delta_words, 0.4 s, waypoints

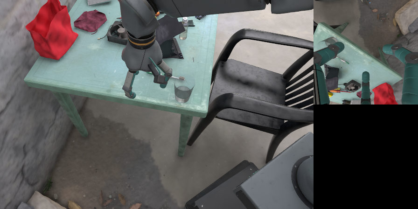R -44 482 369, -5 100 -1, -100 -5 5, 82, tips 0 -55 147, 40 23 146, -40 23 146. Camera 796, -1 85 53, 100 1 0

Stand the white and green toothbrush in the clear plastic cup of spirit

R left 1 down 41 away 67 cw 27 tipleft 2 close 35t500518493i484490487m516490487
